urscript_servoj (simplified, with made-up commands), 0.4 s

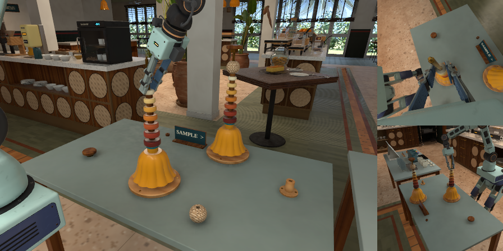R joints 8 18 -19 99 38 79 -121, 482 -35 360, 8 54 -84, 99 -14 0, 32. Torso joints 332. Base. Camera -106 -493 524, 81 44 -38, 48 -88 0
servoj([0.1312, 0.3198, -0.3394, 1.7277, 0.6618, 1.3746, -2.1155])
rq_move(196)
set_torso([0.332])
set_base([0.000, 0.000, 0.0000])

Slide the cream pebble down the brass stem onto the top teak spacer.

servoj([0.1314, 0.3194, -0.3392, 1.7303, 0.6621, 1.3724, -2.1173])
rq_move(168)
set_base([0.000, 0.000, 0.0002])
